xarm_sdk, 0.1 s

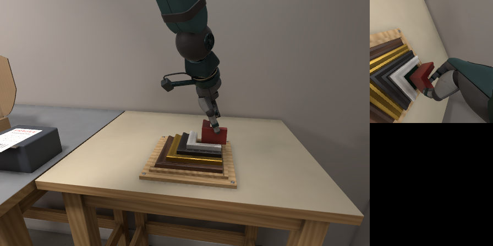R 615 -230 83, -10 -38 -92, 97 17 -17, 8, tips 15 30 124, 15 63 125, 7 45 63. Camera 98 -302 296, 89 28 -36, 31 -95 2
arm.set_servo_cartesian([614.5, -229.8, 83.0, -169.3, 20.7, 104.0])
arm.set_gripper_position(75)
arm.move_thumb(15.0, 30.4, 123.8)
arm.move_index(15.2, 62.6, 125.5)
arm.move_middle(6.9, 45.1, 62.7)

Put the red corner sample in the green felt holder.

arm.set_servo_cartesian([615.1, -227.9, 77.5, -169.1, 20.8, 104.3])
arm.set_gripper_position(0)
arm.move_thumb(16.3, 44.3, 119.5)
arm.move_index(17.4, 47.3, 120.5)
arm.move_middle(6.9, 44.6, 63.1)
